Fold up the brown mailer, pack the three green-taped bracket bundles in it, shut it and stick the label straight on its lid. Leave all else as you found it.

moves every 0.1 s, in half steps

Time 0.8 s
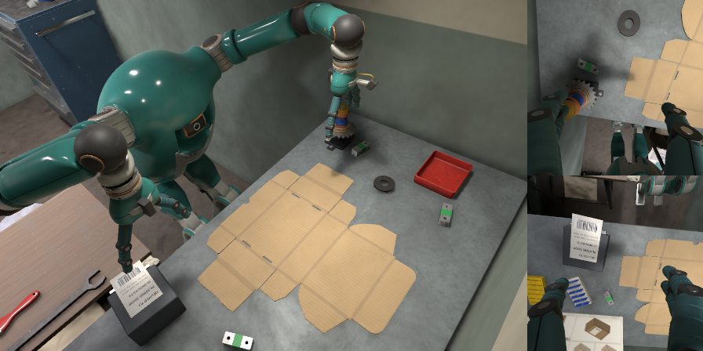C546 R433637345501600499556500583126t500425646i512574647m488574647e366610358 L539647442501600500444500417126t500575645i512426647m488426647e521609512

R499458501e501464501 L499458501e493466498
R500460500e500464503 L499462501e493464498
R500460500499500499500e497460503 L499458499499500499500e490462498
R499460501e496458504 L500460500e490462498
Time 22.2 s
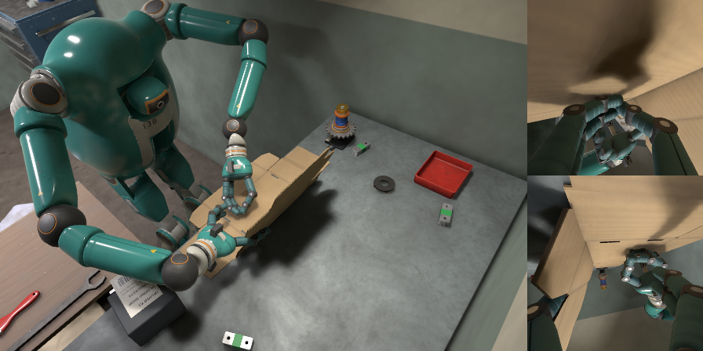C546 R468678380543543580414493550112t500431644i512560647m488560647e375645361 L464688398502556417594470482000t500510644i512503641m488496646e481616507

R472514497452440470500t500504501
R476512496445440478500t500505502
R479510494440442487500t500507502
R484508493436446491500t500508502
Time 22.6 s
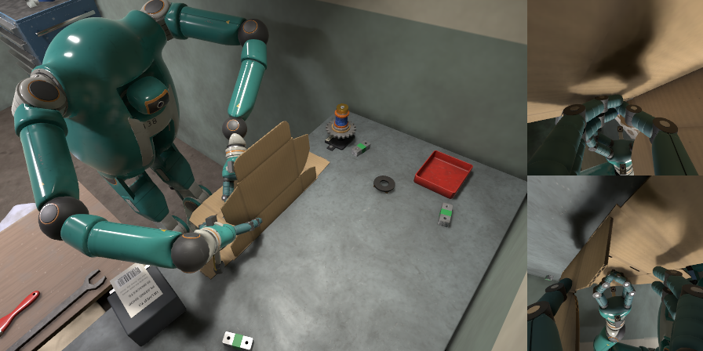C546 R461681378516571568402521500111t500432645i512560647m488560647e381638360 L464688398502555417594470482000t500510644i512502641m488496646e481616507

R486510493433448491500t500506502i500499500
R489514496434452489500t500510502i500495501m500496501
R490518498437456487500
R492518499451466488500
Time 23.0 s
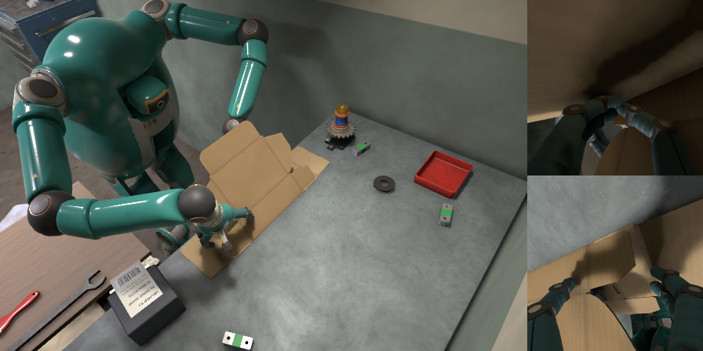C546 R458684377507594532412521457104t500436645i512556647m488557648e381630358 L464687398502555417594470482000t500510644i512502641m488496646e481616507

R495514497468478493500t500508501i500497500m500497500
R497510497483488498500t500509501i500497500m500497500
R497510500494494502500t500511502i500496500m500496500 Lt500489495i500499501m500508496
Rt500506500i500504499m500503499 Lt500479489i500507497m500515492
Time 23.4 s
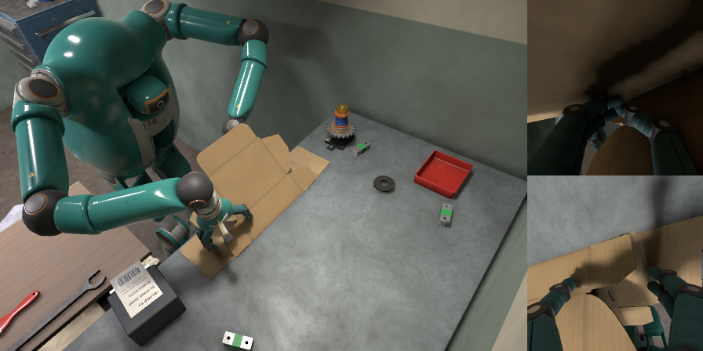C546 R458684376509597523416520450100t500436645i512553647m488554648e380628357 L464688398502555417594470482000t500507643i512503641m488499644e481616507

Rt500506500 Lt500476486i500511495m500517491
Rt500507500
Rt500509502 Lt500479487i500511495m500514492
Rt500510502i500501500 Lt500479487
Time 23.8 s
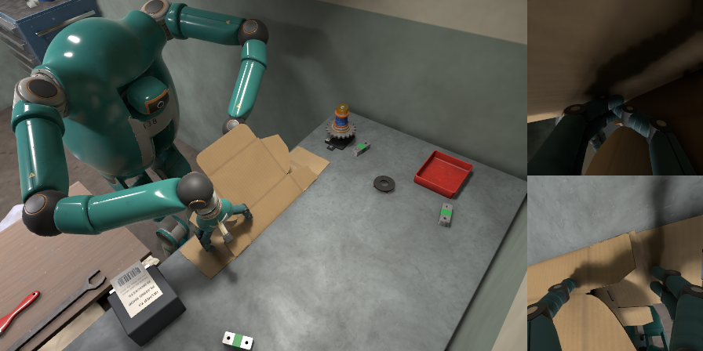C546 R458684376509597523416519449105t500435644i512558646m488558647e380628357 L464688398502556417594470482000t500504642i512503641m488501644e481616507

R497508500504500505500t500509502i500503500m500503500 Lt500479487i500511495
R500506500515508509500t500509502
R502502499524516514500 Lt500479488i500512495
R505498496534524516500t500508502 Lt500482489i500509496m500512493
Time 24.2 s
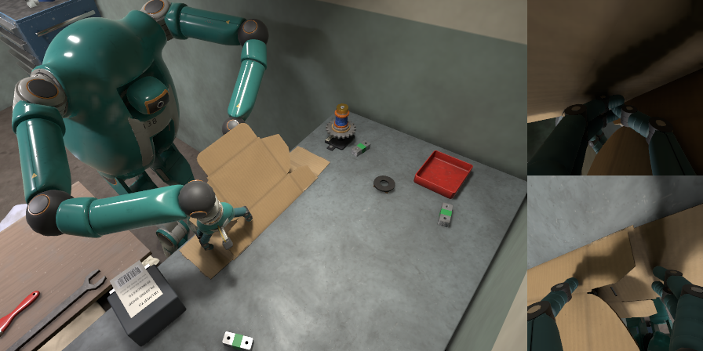C546 R458684377506595532412520457104t500439645i512560646m488560647e381629357 L464688398502556417594470482000t500504642i512504641m488501644e481616507

R509496495544532516500 Lt500487493i500504499m500507496
R512496498547534513500 Lt500493497i500500502m500502499
R513498500547534510500 Lt500499500i500495504m500498501
R513500503549534509500t500501501 Lt500503501i500492505m500496502
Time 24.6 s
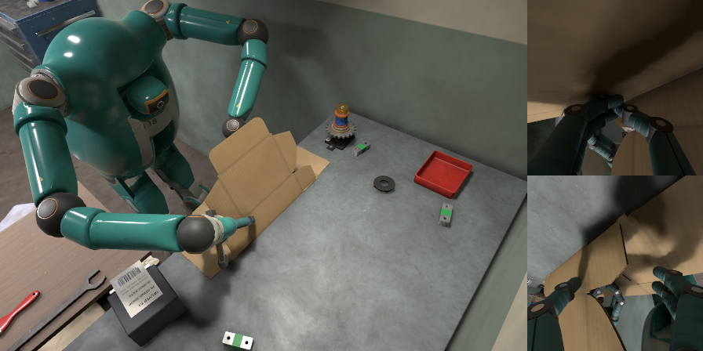C546 R460682378510580560403522488100t500444646i512560646m488560647e382634359 L464688398502556417594470482000t500505644i512503642m488498645e481616507

R514502504548536507500t500499500i500499500
R514502504542534504500t500501500i500496501m500497501 Lt500501500
R516504500535530502500t500503500i500495501m500495501 Lm500499500
R522506495523524499500t500504500i500495501 Li500491505
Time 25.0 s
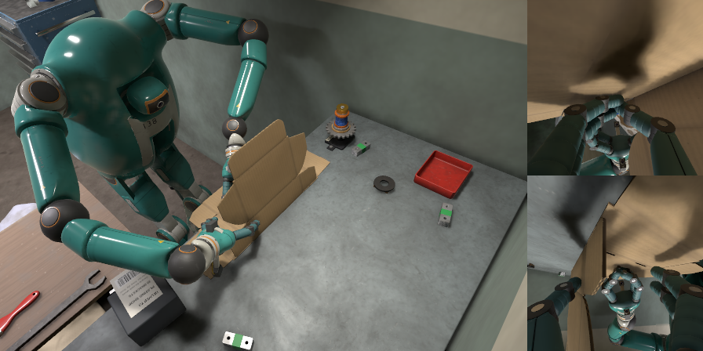C546 R463681379526558577403518519097t500443646i512557647m488558647e379641361 L464688398502555417594470482000t500508644i512503642m488495646e481616507

R525510490509518498500m500497500 L511526504t500501500
R524512485496514495500t500496499i500502499m500501499 L511522507
R519510476488508495500i500498499m500498499 L507512512502500499500
R504498461476498493500i500497499m500497499 L503492526499502496500i500491504m500501500
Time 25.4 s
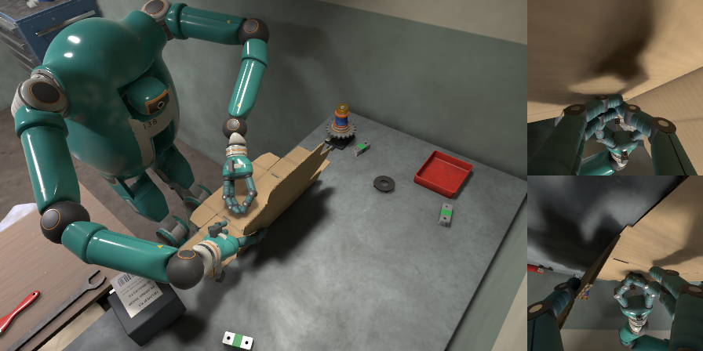C546 R467683374536558573407522528096t500441646i512554647m488555647e379642361 L465687399502556417593469482000t500508644i512502643m488495646e482615508

R485488445464490491500i500496500m500496500 L496474545494508489500t500501500i500491504m500501500
R468480433454482491500i500495500m500495500 L482462569481520474500t500506500i500488503m500496500
R457478429451476491500i500495500m500495500 L472468588473528460500t500512501i500485502m500488501
R456482446451474491500i500495500m500495500 L468484594465530454500t500515501i500483501m500484501
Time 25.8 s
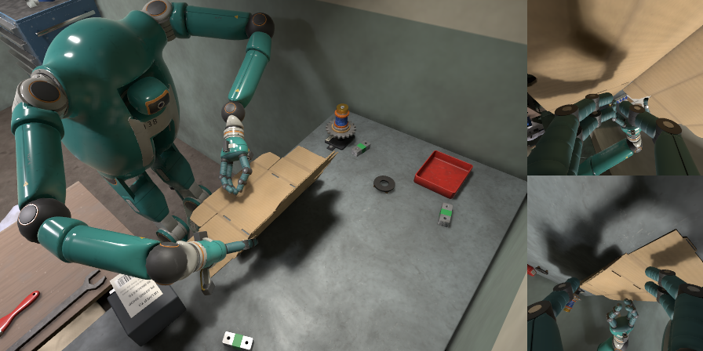C546 R460679360531578554406535504092t500441645i512549646m488549647e374633356 L461679414500542409581447475012t500517645i512486647m488489646e486619525

R455486467454476491500i500495500m500495500 L468494591460530455500t500510501
R464494485466482494500i500495500m500495500 L473502568466524465500i500494500
R477498501481488495500t500506500i500498500m500499500 L485504541477514478500t500501500m500497500
R485504507489492496500t500516501i500492500m500492500 L489508525483508486500e473558548
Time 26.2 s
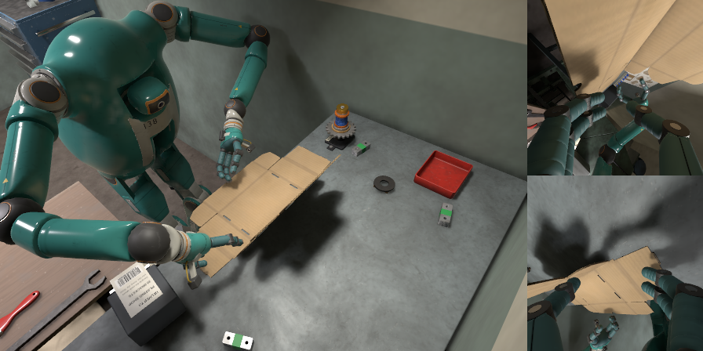C546 R454677357530587540409538484084t500444646i512545646m488545647e365627352 L456678427494522403563425479028t500524645i512477647m488480647e480638549

R486502509489494496500t500509500i500498500m500498500 L491508520485508489500t500499500i500501500e469554541
R485502510490494498500t500505500 L488508520487508490500e459564544
R485498510489494496500t500502499 L488504520485506489500e446576547
R485504510489494496500t500503500 L487508519485506489500e430590547
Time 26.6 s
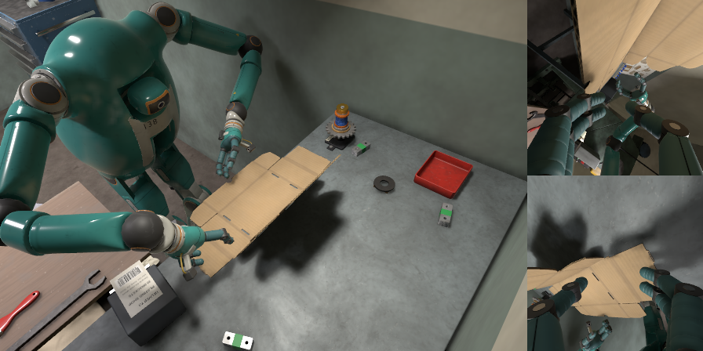C546 R451676359530589533411539477072t500453646i512542646m488543647e360626351 L454679431490512401555418484027t500523645i512478647m488479647e472651558

R485502507489494496500i500498500m500498500 L484508516487508490500t500499500i500501500e398614543
R483500511486490496500t500501500i500501500m500501500e477498498 L489512522487508485500e357634537
R473500524478486495500t500502500m500501500 L497524534485508469500e334628522
R467500535468482493500m500501500 L497534541482510456500e349596505
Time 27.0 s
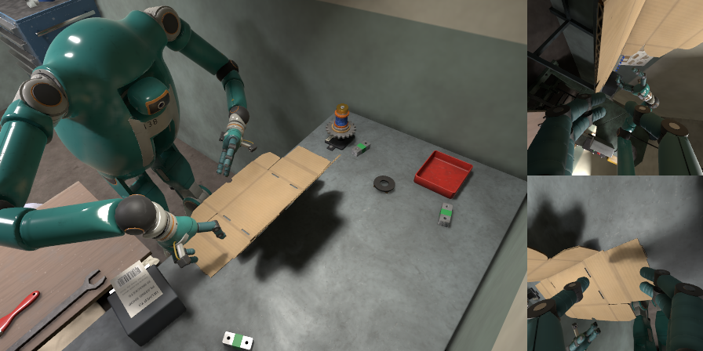C546 R447676362531592525414539466071t500455646i512542646m488543647e354624350 L452682435486506401541410489026t500522645i512479647m488479647e445676566

R483498545464478494500t500501500 L501540533488510448500e411550498
R511504558463478499500 L511550517501506442500e479512499
R539506569463482505500 L525544495516498450500e533484502
R553504573462484508500 L535526476524488470500e570464497
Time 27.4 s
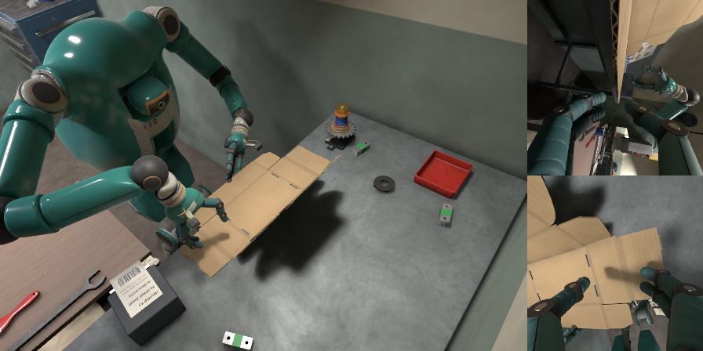C546 R448676373530595504422527444070t500456646i512543646m488543647e359624351 L454691439485512402503401487026t500522645i512479647m488479647e437681566

R555504574464484509500 L534506469525484487500e565468485
R553506573465484511500 L530498470523484497500e524496470
R551504572465484508500 L527498476517484499500e495516468
R549504569467486507500 L519500485510488500500
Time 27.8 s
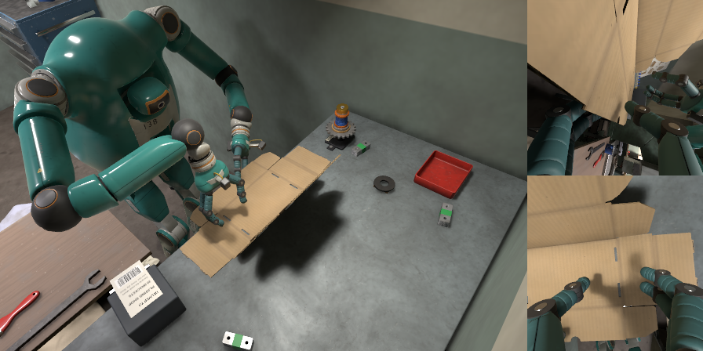C546 R461677391525595479430502429070t500456646i512543646m488543647e384626358 L462692432498529404500404471026t500522645i512479647m488479647e444678561

R539506553474488506500 L509502495506494501500
R524502532484492506500
R511502514
hold
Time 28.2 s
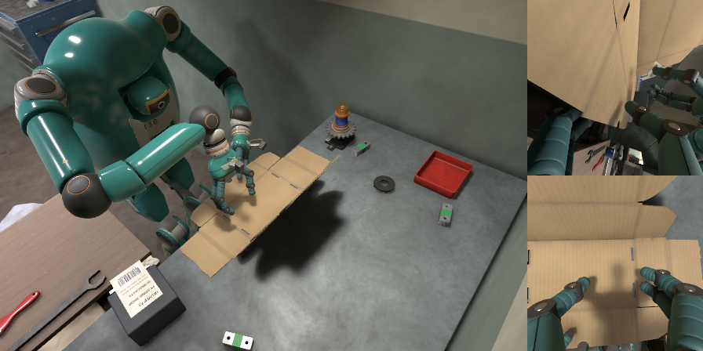C546 R466677397523593470433492426070t500456646i512543646m488543647e397626366 L462692432500531405501405469026t500522645i512479647m488479647e443680559

R500502500499500498500
L500500500
R498502501500500500500
Lt500496501i500506500m500506500
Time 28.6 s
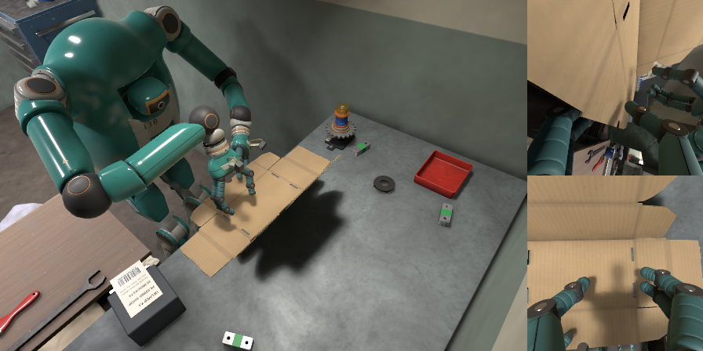C546 R466677397523592469433492426070t500456646i512543646m488543647e397627366 L462692432500531405501405469026t500522645i512479647m488479647e443680559

R500500500
Lt500495500i500506500m500506500
Lt500494500i500506500m500506500
Lt500494500i500506500m500506500
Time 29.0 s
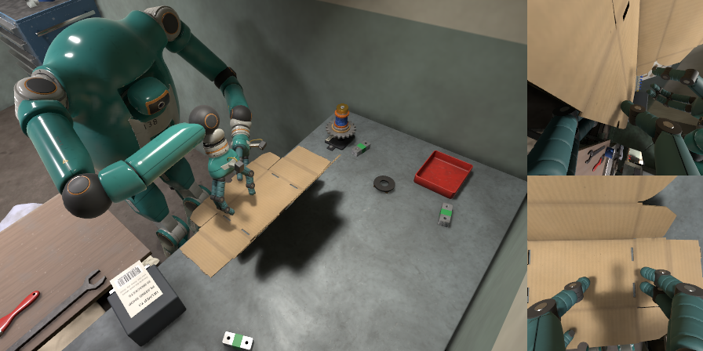C546 R466677397523592470433492426070t500456646i512543646m488543647e397627366 L462692432500531405501405469011t500516646i512487647m488487647e443680559

Lt500494500i500506500m500506500
Lt500499500i500506500m500506500
Lt500500499i500506499m500506499
R502506499 L494502502t500496498i500502499m500502499
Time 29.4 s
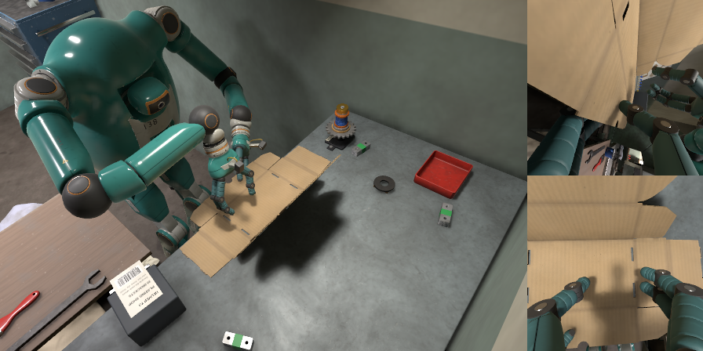C546 R466677397523592470433492426070t500456646i512543646m488543647e397627366 L462692432500531405501405469003t500514646i512494647m488494647e443680559

R502518499 L484502508t500492497i500503498m500503498
R502530496 L472500513t500488496i500505497m500505497
R503538495 L463500518t500488495i500506497m500506497
R505542496 L466502518m500507497
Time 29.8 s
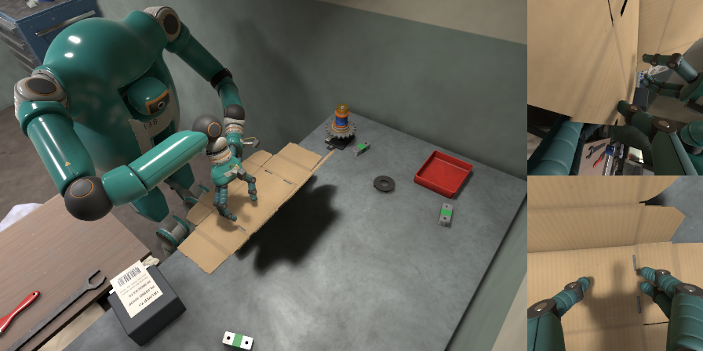C546 R467684396523592470433492426070t500456646i512543646m488543647e396629366 L456692435500531405501405469000t500510645i512495646m488494646e438682562

R503546497497500503500 L475502513t500490496
R503544497 L486500509t500495498i500503499m500504498
R500544500497500505500 L493498504t500501500i500500501m500500499
R496550495 L497498503t500502500i500499500m500498500
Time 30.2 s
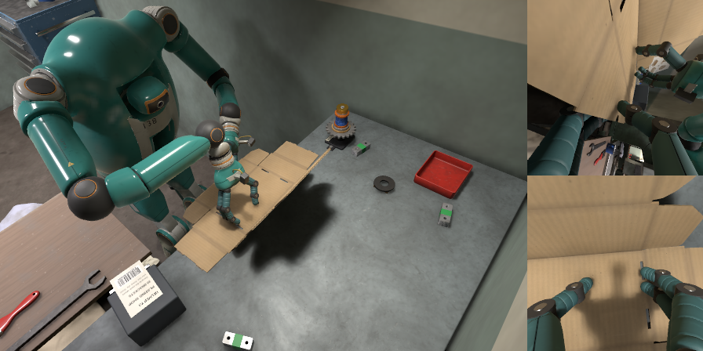C546 R468688397525592469433493426066t500461644i512543646m488545646e397632367 L453691437500530405500405470001t500512645i512493647m488493646e435682564

R495552494495500509500t500494502 L503496500t500503500i500498499m500497500
L507490499504504499500t500503500i500496499m500496500
R505504496500500500500t500493503i500498500m500495501 L505502496500500500500t500506500i500491500m500492500
Rm500493501 Lt500504500i500491500
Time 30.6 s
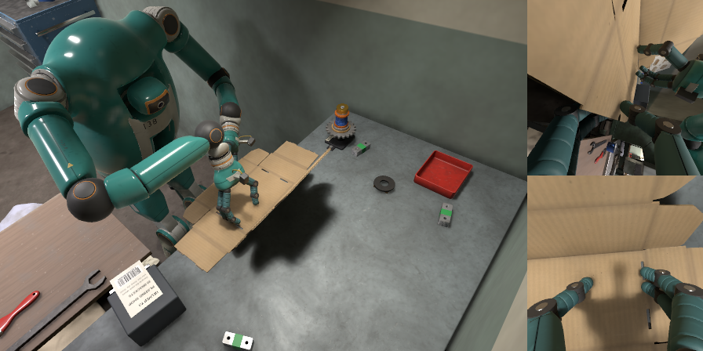C546 R468688397525592470434494426066t500461645i512543646m488545646e396632367 L453692437499531405501405469010t500515645i512489646m488488646e435682564

Rt500493502
Rm500493501 Li500497500
hold
hold
R500506500
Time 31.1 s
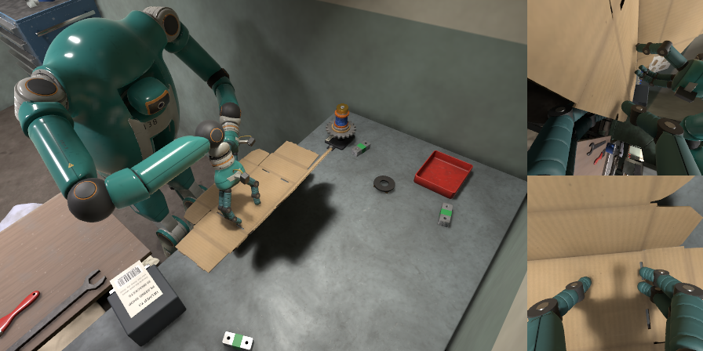C546 R469687396526592469434494425066t500457646i512541646m488539647e397632367 L453691437500530405501405470017t500518645i512483646m488484646e435682564

R500504500 Lm500499500
R500502500m500499500
Rt500495500i500502500m500503500 Lt500499500m500501500
R497500500m500505499 L503502500500498500500t500496500i500503500m500504500
R496498501500500503500t500496499 L503502500500496500500i500503500
R494494499t500499499m500503500 L504502499501494502500t500496500i500503500m500504500
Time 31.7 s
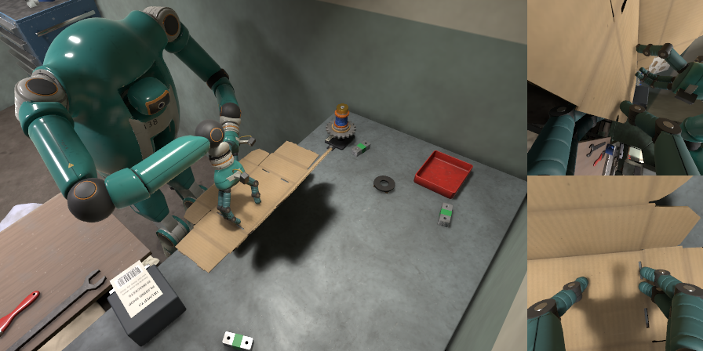C546 R468687396525592469434493426073t500452646i512543646m488542646e397631367 L454692437501530405501405470012t500515645i512485646m488486646e434683564

R493490498501500502500t500503499 L504502499503494500500t500496500i500503500m500504500
R490490498501502502500 L504504499502494499500t500496500i500503500m500504500
R493492498501502504500t500503500 Lt500501500i500503500m500504500
R496494498 L501504502500498500500t500501500i500503501m500504500
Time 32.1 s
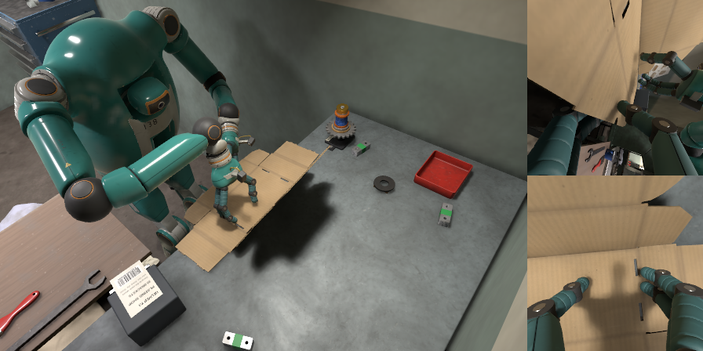C546 R467685396523592470433492426071t500455645i512543646m488543647e396630366 L455692437505531405502405469005t500512645i512488646m488490646e431685562

Li500503501m500504500
L497500500500502500500i500504500m500504500
L496500501500506500500i500505500
L494502502500508500500i500505500
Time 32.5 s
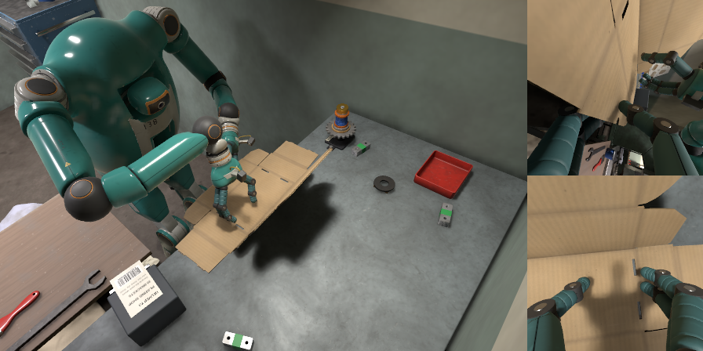C546 R466684396523593470433492426070t500456645i512543646m488543647e396630366 L454692437503531405501405469003t500513646i512492647m488494647e432684563

R500504500 L495502504500506500500t500496499i500502499m500502499
R500512500498500501500 L494502502500504500500t500492497i500503498m500505498
R498522501 L496500501t500490496i500504497m500506497
R500530500497500503500 Lt500497499i500502500m500503499
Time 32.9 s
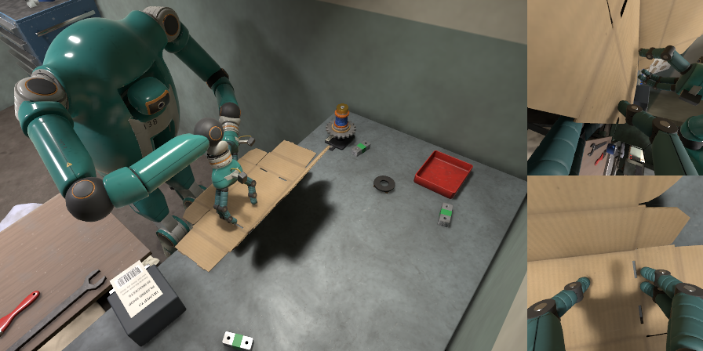C546 R466687396522593469433491426070t500456645i512543646m488543647e396631366 L453692437500531405500405469000t500511645i512495646m488494646e434683564

R500536500495500504500 L500498500t500502501i500499501m500499500
R499538498 L500498497t500504501i500498501m500498500
R496540495t500497501 L502498496501502502500t500505500i500497500m500497500
Rt500495502 L503490497506506501500t500505500i500496500m500496500
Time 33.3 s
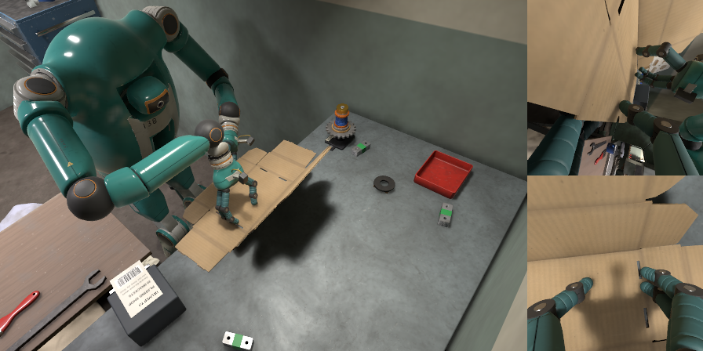C546 R467688396524592469433492426066t500460644i512543646m488543647e396631367 L453691437500531405500405469005t500515646i512493647m488492647e435682564

Rt500493502 L506482498510510500500t500506500i500491500m500490500
R495538494 L507468496522516498500t500502500i500492500
Rt500492503 L511454494534518498500i500493500m500493500
Rt500491503 L517450489543506498500i500497499
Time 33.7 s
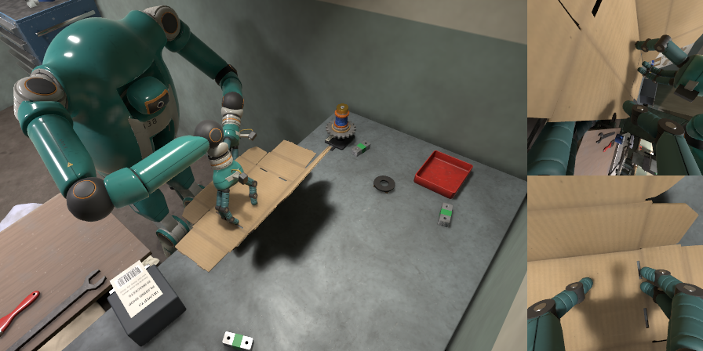C546 R467688396524592469433493426066t500460644i512543646m488543646e396632367 L453687437492543410496410457020t500519646i512482648m488483647e447677559

Rt500490503m500499500 L522450482547488497500
Rt500489503 L529452476547474497500t500499500i500505498m500501500
R493540495t500489502 L537458469543466498500i500509497
Rt500489502 L539468465536468499500i500514496m500502499
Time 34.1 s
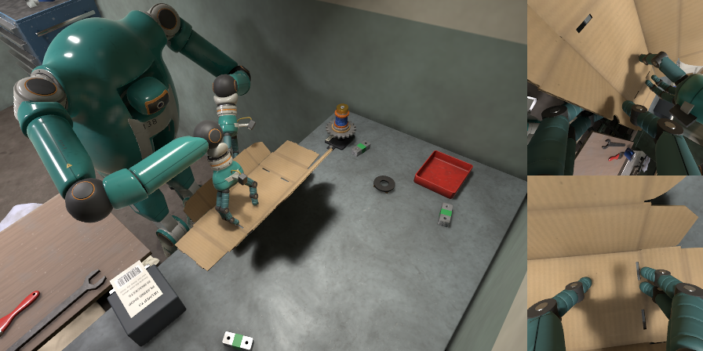C546 R467687396525592470433494426068t500458645i512543646m488542646e396632366 L458678434502573432505432427025t500518646i512471649m488482647e461670539

R493540498493500514500 L540476464528474500500i500516496
Rt500489501 L542486463518482500500i500518495m500501500
Rm500501500 L543494462510490500500i500519495
Rt500489501 L542504463504494499500i500515495
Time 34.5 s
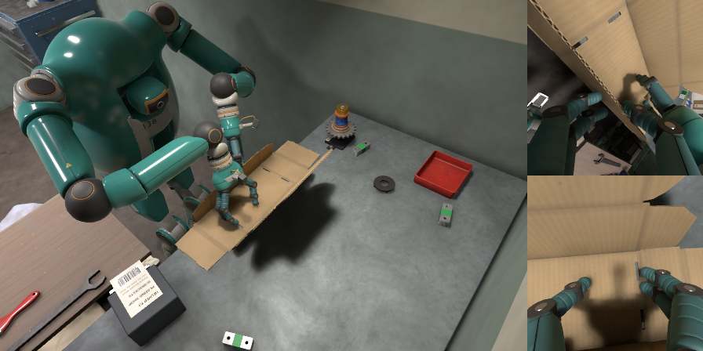C546 R467687395525592469433494426069t500457645i512543646m488542646e396632366 L465676428510583445517445419025t500520646i512472648m488483647e466663524

L539512463t500494498i500511497m500502499
L533516470t500490497m500504499
L522514482t500500499i500504500m500499500
Rt500493501i500498500m500499500 L512510490t500503501i500505501m500498501
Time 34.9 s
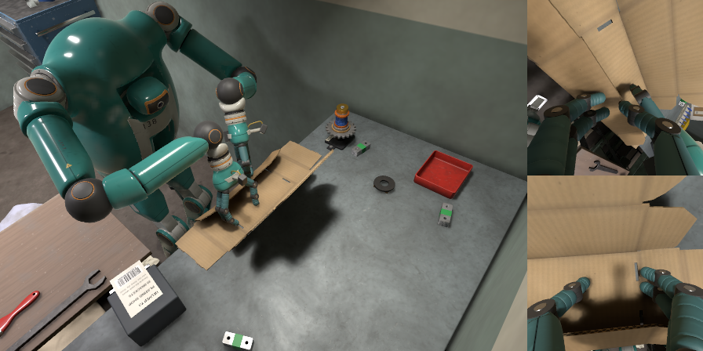C546 R467687395525592469432494427070t500456645i512543646m488543646e396632366 L470677423511584446518445418015t500514644i512478646m488485646e467661520

Rt500501500i500495500m500495500 Lt500504501i500507501
Rt500507500i500492500m500492500 Li500508500m500499500
Rt500510500 Li500508500
Rt500500501i500503500m500499500 Li500509500
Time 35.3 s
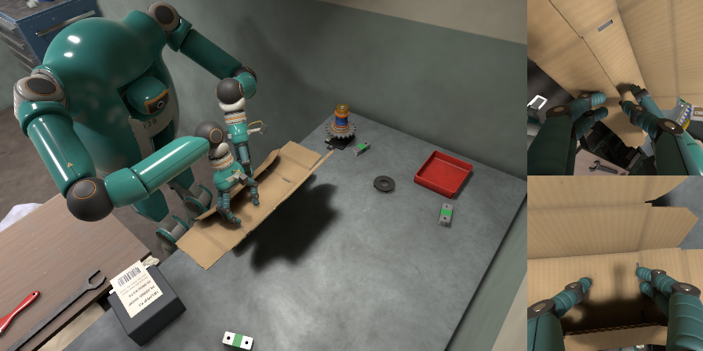C546 R468688396525592469432493427065t500458644i512537647m488542647e396632367 L470677423511584446518445418020t500518645i512479647m488483647e467661520

Rt500497501i500507500m500501500
Rt500496502i500506500 Li500510499
L511508491t500502500i500508499m500498500
Rt500496502 L506504492t500505500i500505498m500495500
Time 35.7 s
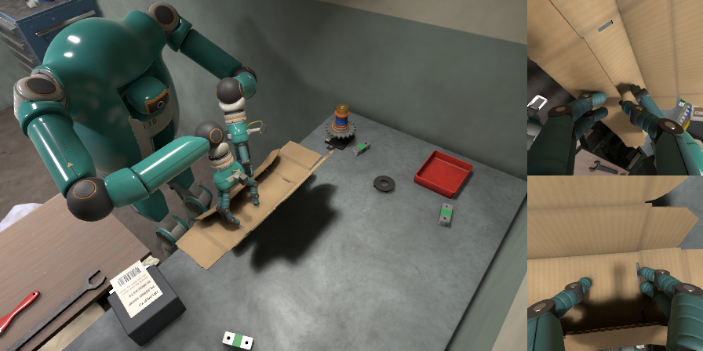C546 R468688396525592468432493427067t500458644i512542647m488543647e396632367 L470677423511584446518445418020t500518645i512480648m488483646e467661520

Rt500495502 L502498496t500502500i500507498m500499500
L496494501t500508500i500497499m500492500
Rt500494502 L488490505t500508500i500493500m500492500
L485490507i500490500
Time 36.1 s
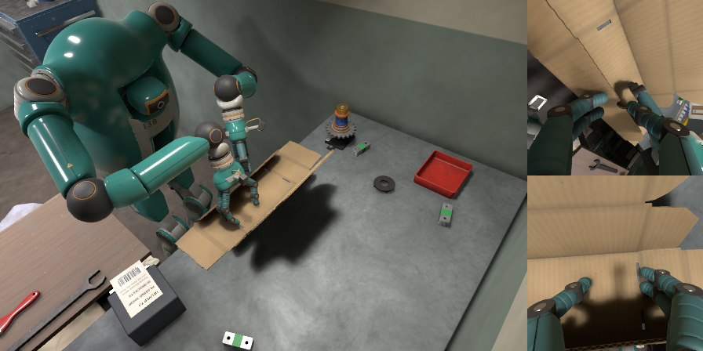C546 R468688396525592469432494427068t500458645i512542647m488543647e396632367 L469675424512583446518444419031t500526646i512481646m488475647e467661521

Rt500494502 L485494510i500490500
Rm500501500 L485498513497504500500i500492500
Rt500493502 L483500514494506499500i500494500
R490536500495498512500 L481504515492510499500
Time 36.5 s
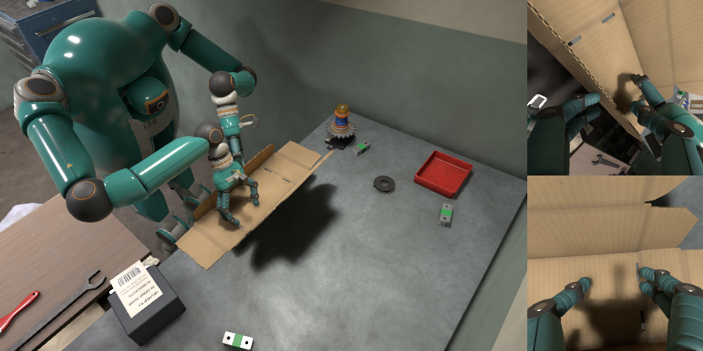C546 R468688396525592469432494427068t500457645i512542647m488543647e396632366 L464674427511582444516443420041t500529646i512470646m488472647e466662523

R490532500496498511500 L483506517489512499500i500498501
R490526500498498510500t500493502 L482506520486514499500i500500501
R490518500496498508500 L479500522486514499500i500502501
R490516503495498507500t500494501 L482482522491508502500i500503500
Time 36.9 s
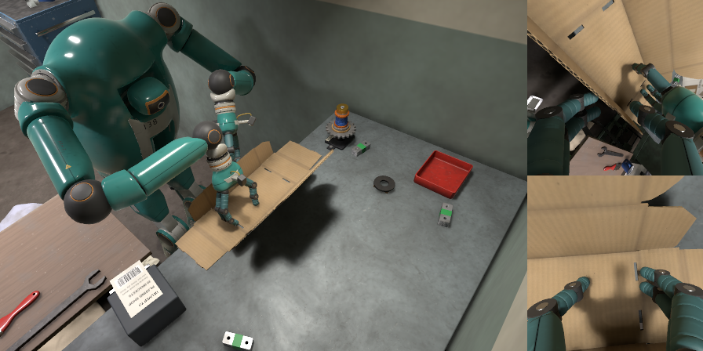C546 R467687395525592470432495427070t500455646i512542647m488542646e395632366 L461674430507577436508436424041t500529646i512469647m488472647e464666533

R491516508494496502500 L489462525499500506500
R489518509493496501500 L519462526508490516500i500502500
R491518508490498500500t500498499 L551476528517480530500
R491520508490498500500 L579492530522474539500
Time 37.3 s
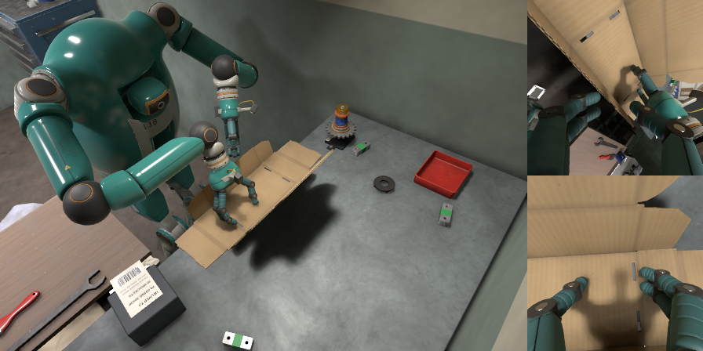C546 R466687396529590466432494427074t500452647i512542647m488543647e395632366 L463666437501579439520440422040t500529646i512472647m488472647e468662533

R489520509490496500500t500500499 L596502532524470545500
R491520508491496502500 L602506533527468548500
R491520505495498504500t500501500m500499500 L601504531527468548500e529450491
Rt500502500 L599504532525470546500e532440492
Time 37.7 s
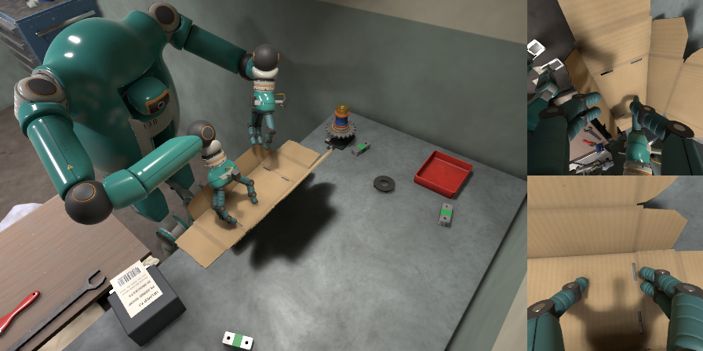C546 R466687397532587462432493427073t500453645i512542647m488544646e395632366 L484667444484587454555469422040t500529646i512472647m488472647e474653532

R493520504 L599506532526470544500e535432492
Rt500503500 L581508526522474536500e530442489
Rt500503500 L558506520514480527500e519460485
Rt500504501 L532504510509490514500
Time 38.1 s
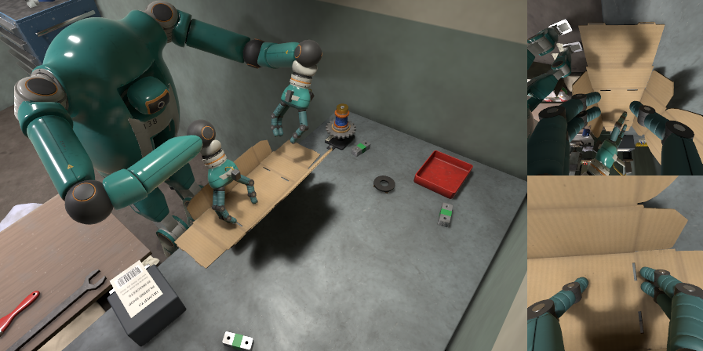C546 R466687397532587462432493427073t500453645i512542647m488544646e395632366 L501667450467587462573498432040t500529646i512472647m488472647e480641529

Rm500498501 L513502503504496505500
Rt500504501m500497501
Rt500505500
hold
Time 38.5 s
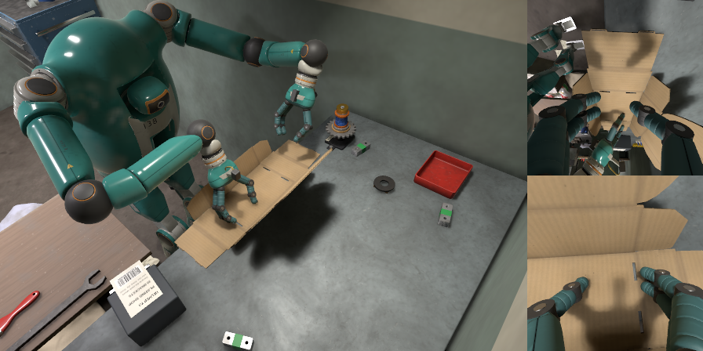C546 R466687397532587462432493427073t500454646i512542647m488544647e395632366 L503667451466586463574501433040t500529646i512472647m488472647e480640528

hold
Rt500505500m500496500 L502504499
Rt500506500 L502506499
hold
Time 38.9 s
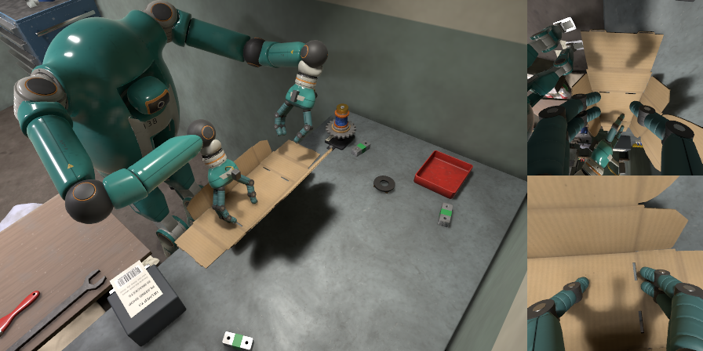C546 R466687397532587462433493426072t500454645i512542647m488545647e395632366 L503668451466586463574501433040t500529646i512472647m488472647e480640528

Rm500495500
Rt500507501
hold
Rm500494500 Lt500501500i500498500m500498500
Rt500507500 Lt500516502i500484502m500484502
Lt500541499i500458499m500458499
Lt500560487i500439487m500444491
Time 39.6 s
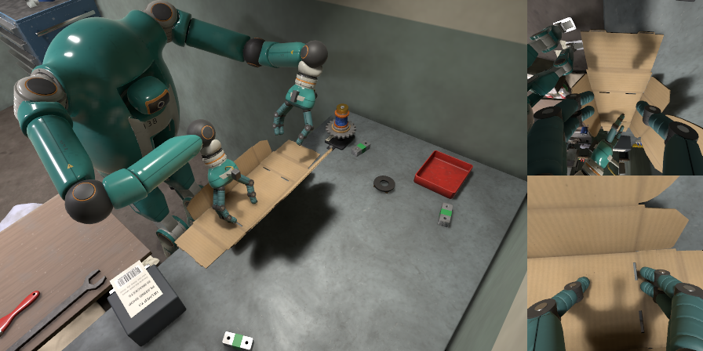C546 R466687397532587462433493426071t500455646i512542647m488544647e395632366 L503668451466586463574501433075t500547648i512454649m488454649e480640528

Lt500553480i500446481m500448483
Rm500494500 Lt500533482i500467483m500466483
Lt500515489i500484489m500481487
Li500493495
